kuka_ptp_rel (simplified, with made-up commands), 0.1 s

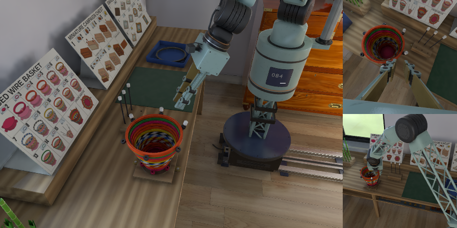R joints 26 34 105 -41 28 78, 748 -464 254, 15 -41 -90, -94 -35 0, 27. Torso joints 162. Base. Camera 1506 -341 859, -74 -15 -66, -20 98 0

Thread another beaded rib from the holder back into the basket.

PTP_REL {A1 1.80, A2 0.34, A3 -1.53, A4 5.20, A5 1.66, A6 -7.84}
